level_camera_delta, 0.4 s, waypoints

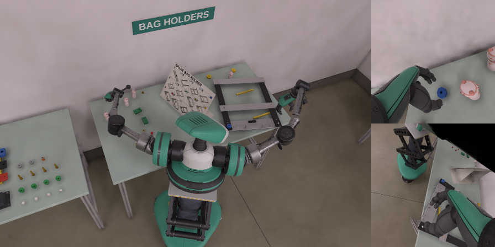R 725 1347 1145, 35 94 2, -94 35 -5, 44, tips 15 17 124, 24 76 125, 6 77 126, -10 40 66, -22 39 60. L -433 1594 1375, -1 100 0, 71 0 -70, 50, tips 15 -14 125, 24 -79 125, 6 -80 125, -10 -40 66, -21 -39 60. Base. Camera 1652, 5 80 60, 100 -6 0

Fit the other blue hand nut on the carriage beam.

R500500500500500500499t500500500i500500500m500500500l500500500 L500541500501514499501t500500500i500499500l500500500 B500500500
